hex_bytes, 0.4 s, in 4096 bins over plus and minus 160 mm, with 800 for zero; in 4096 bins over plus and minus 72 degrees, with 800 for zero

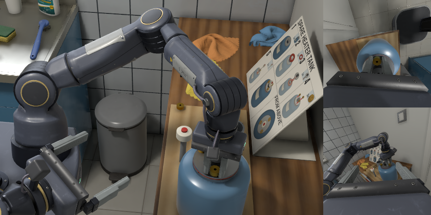R -97 600 538, 70 14 70, 67 21 -71, 110. L 139 792 685, 0 100 0, -93 0 37, 25. Base. Camera 1773, 1 66 75, 100 -2 0

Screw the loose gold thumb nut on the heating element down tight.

8008008008008008000007F98178017FF808B6DA3A800800800
